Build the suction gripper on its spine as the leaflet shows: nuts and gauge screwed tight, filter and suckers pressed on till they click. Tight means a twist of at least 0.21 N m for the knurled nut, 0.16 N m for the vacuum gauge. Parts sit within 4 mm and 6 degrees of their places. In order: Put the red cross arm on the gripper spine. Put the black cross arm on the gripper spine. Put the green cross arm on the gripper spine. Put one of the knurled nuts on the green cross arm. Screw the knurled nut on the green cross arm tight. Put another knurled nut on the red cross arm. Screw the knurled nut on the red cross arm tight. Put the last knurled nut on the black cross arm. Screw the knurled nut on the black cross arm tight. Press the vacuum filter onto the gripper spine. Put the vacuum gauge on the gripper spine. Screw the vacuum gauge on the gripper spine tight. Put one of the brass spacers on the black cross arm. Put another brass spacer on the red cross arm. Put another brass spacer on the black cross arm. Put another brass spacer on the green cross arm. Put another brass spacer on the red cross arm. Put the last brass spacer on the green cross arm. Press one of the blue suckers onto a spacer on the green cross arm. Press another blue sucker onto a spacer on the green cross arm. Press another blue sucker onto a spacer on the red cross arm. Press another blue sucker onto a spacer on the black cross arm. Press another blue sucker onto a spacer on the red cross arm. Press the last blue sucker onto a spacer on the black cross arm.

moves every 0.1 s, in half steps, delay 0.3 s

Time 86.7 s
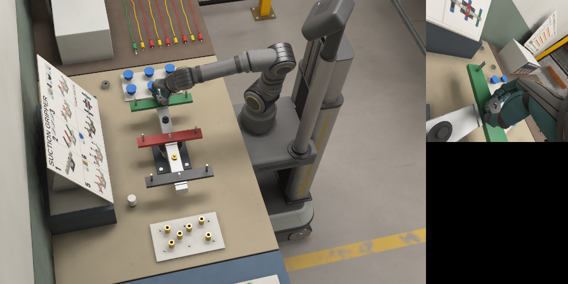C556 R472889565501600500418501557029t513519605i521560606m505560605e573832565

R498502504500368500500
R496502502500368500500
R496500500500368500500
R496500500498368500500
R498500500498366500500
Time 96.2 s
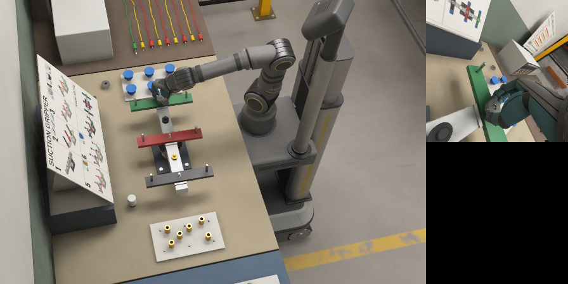C556 R471889565500600500431500572021t510522604i521556605m505557605e567831568

hold
R498500502500502500500
R498500502500514500500
R498500502500530500500
R500500502500540500500
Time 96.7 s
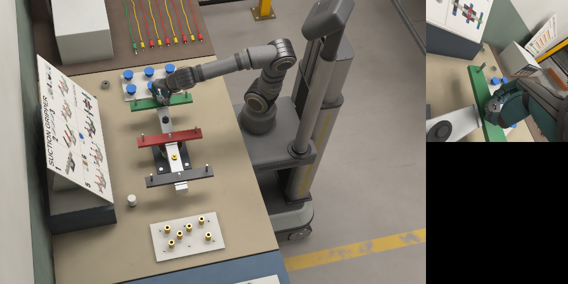C556 R471889565500600500428500569021t512522604i521556605m505557605e568831567

R500500504500542500500
R500500504500530500500
hold
hold
R500500504500504498500
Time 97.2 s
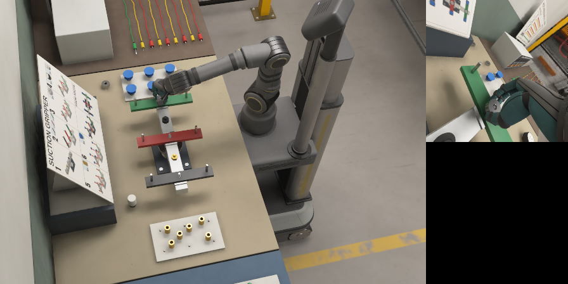C556 R471889565499600500444500583022t511522604i521555605m505557605e563831569

Rt512527489i496486495
hold
hold
R502498504t509521493i498489497m500490496
Rt503507499i500496499m500496499
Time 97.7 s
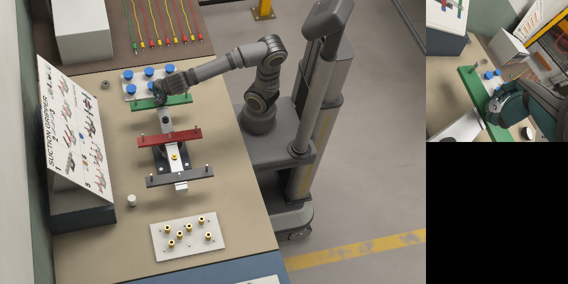C556 R471889565500600500447500585022t511522604i520555605m505557605e561830570

Rt500499500i501500500m500501500
Rt500499500i500501500m500501500
R500498500t500499500i499502500m500502500
Rt500499500i499502500m500503500
Rt501495500i499505500m500506500
Rt501494500i500506500
Rt502496500i500504500
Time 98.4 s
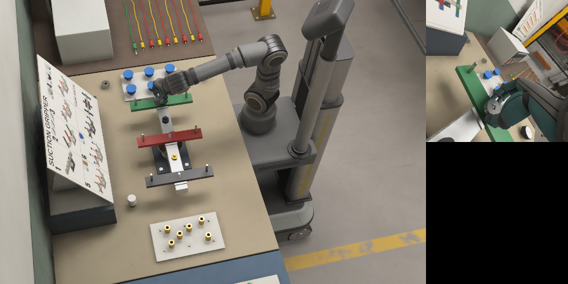C556 R472889566500600500448500586027t510519605i521558605m505559605e561830570

R498498502
R498486502500498500500t501500500
R498470502500494500500
R488460512500488500500
R473460530500480500500t500499500i500501500m500501500
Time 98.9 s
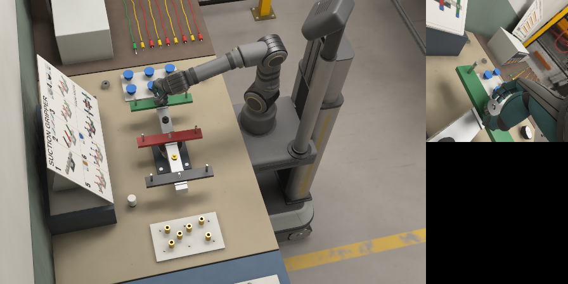C556 R472888565500600500448500586037t512514605i520564606m505564605e561830570

R449466557500470500500t500498500i500502500m500502500
R429474579500462500500i500502500
R414484592500456502500
R406494594500454502500
R400510588500452502500
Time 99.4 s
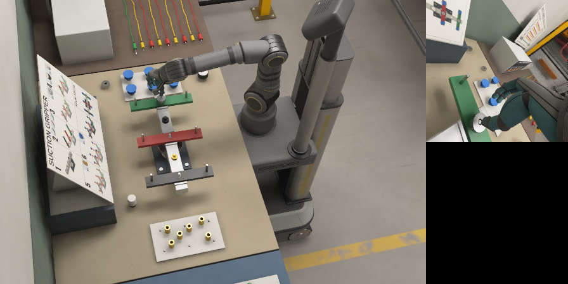C556 R466881571500600500437500578040t512513605i520565606m505566605e561830571

R395524580500452502500
R391540570500452502500
R391552560500452502500
R391564548498456502500
R391572540498462502500e401560576
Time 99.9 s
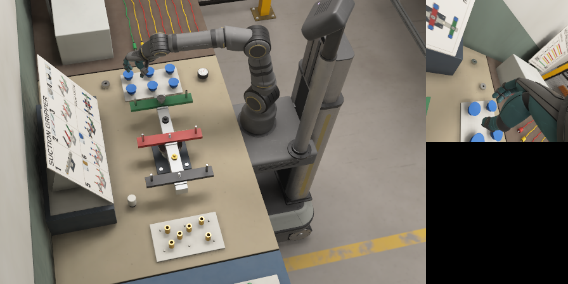C556 R446882590500600500414500551041t512512605i520566605m505566605e549831580

R399578534500476502500
R411580530500488502500
R436576519
R464568511
R486548502
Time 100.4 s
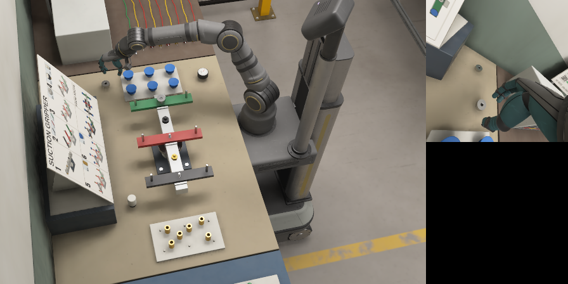C556 R421897600500600500403500526041t512512605i520566606m505566605e525844597

R496530500
R500516500
R500510500
hold
hold
